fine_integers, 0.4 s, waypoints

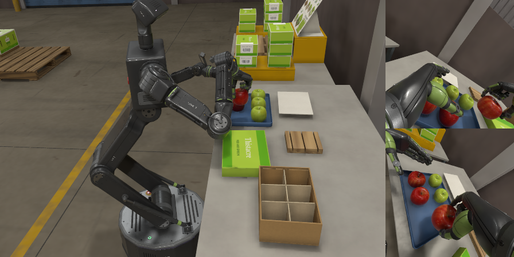R 433 -86 1000, 4 2 -100, 88 48 4, 43, tips 15 6 124, 15 84 125, 7 43 67, -10 40 59, -21 40 53. L 441 110 994, 31 -93 -22, -94 -28 -18, 96, tips 15 12 123, 21 -106 124, 4 -106 125, -13 -107 122, -28 -104 102. Base. Camera 77 -1564 1693, 7 86 -50, 99 -11 -5
43311,-8612,100005,15954,26810,578,4294,1488,589,12430,1526,8431,12543,683,4334,6691,-957,4003,5898,-2126,4006,5319,44054,11030,99363,15511,-13432,14190,9600,1505,1198,12309,2112,-10565,12424,397,-10618,12530,-1256,-10691,12154,-2815,-10437,10222,0,0,0

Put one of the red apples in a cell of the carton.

46662,-15869,102624,17262,24044,3249,2820,1600,2494,12326,1664,6650,12417,671,4438,6321,-1055,4179,5637,-2120,4095,5181,43998,10921,99400,15515,-13460,14197,9600,1504,1195,12310,2112,-10563,12425,397,-10616,12531,-1257,-10692,12153,-2815,-10436,10223,-15,-17,0
